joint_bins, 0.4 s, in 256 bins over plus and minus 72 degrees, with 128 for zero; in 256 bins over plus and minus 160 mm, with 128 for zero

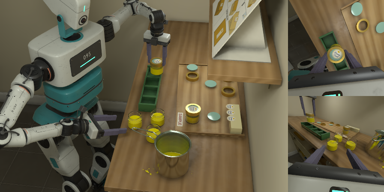R joints 68 70 -113 139 -41 -14 -84, 339 -41 69, 41 84 -34, 90 -44 1, 92. L joints 98 103 -82 136 100 -102 -45, 254 405 137, 1 0 -100, 98 20 1, 70. Torso joints 368. Base. Camera 1219 -1088 1290, -45 65 -61, 82 57 -1

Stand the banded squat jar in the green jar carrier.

128 128 128 128 128 128 128 184 128 128 128 128 128 128 128 121 128 128 128 130
